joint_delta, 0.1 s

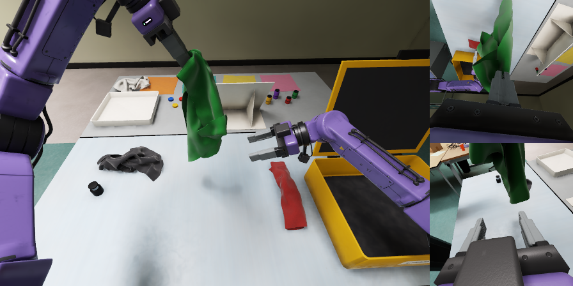R joints 69 44 113 89 -29 -73 -44, 537 -43 296, -9 90 -43, 100 9 -1, 66. L joints 107 36 120 77 -30 -129 20, 544 143 547, 23 -43 -87, 96 26 12, 3. Torso joints 743. Base. Head 9 46. Camera 130 12 721, 69 10 -72, 15 -99 0

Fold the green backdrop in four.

R485509506508514498483500 L511476495466554426464499 B500500500
